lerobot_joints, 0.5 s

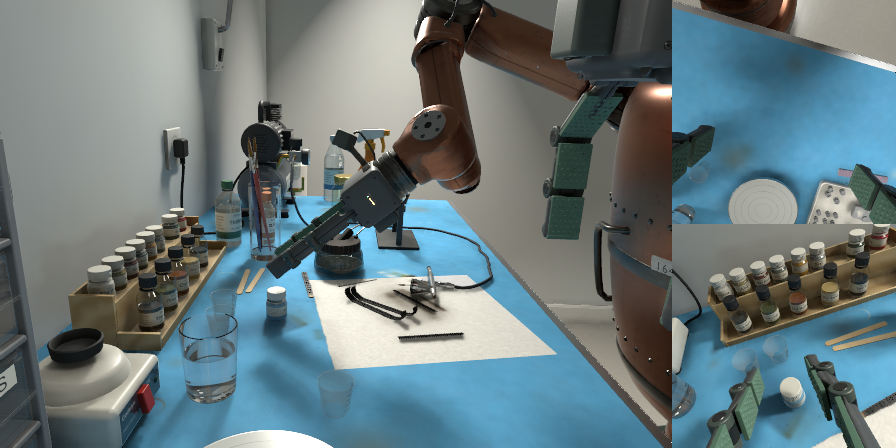R joints 121 44 -119 123 40 -67 -52, 694 -40 97, 77 -3 -64, -3 -100 0, 50. L joints 100 97 -68 116 -67 98 -136, 441 318 221, 0 0 -100, 0 100 0, 138. Torso joints 248. Camera 609 606 327, 2 -96 -27, -100 -3 3
{"right_j1.pos": 121.0, "right_j2.pos": 44.0, "right_j3.pos": -119.4, "right_j4.pos": 123.3, "right_j5.pos": 39.5, "right_j6.pos": -67.5, "right_j7.pos": -52.0, "right_grip.pos": 36, "left_j1.pos": 99.6, "left_j2.pos": 97.0, "left_j3.pos": -68.2, "left_j4.pos": 116.0, "left_j5.pos": -67.1, "left_j6.pos": 98.1, "left_j7.pos": -136.0, "left_grip.pos": 100, "t1.pos": 247.9}

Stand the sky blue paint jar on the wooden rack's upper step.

{"right_j1.pos": 119.3, "right_j2.pos": 43.3, "right_j3.pos": -119.9, "right_j4.pos": 122.2, "right_j5.pos": 38.0, "right_j6.pos": -67.2, "right_j7.pos": -51.5, "right_grip.pos": 36, "left_j1.pos": 99.6, "left_j2.pos": 97.0, "left_j3.pos": -68.2, "left_j4.pos": 115.9, "left_j5.pos": -67.1, "left_j6.pos": 98.1, "left_j7.pos": -136.0, "left_grip.pos": 100, "t1.pos": 247.9}
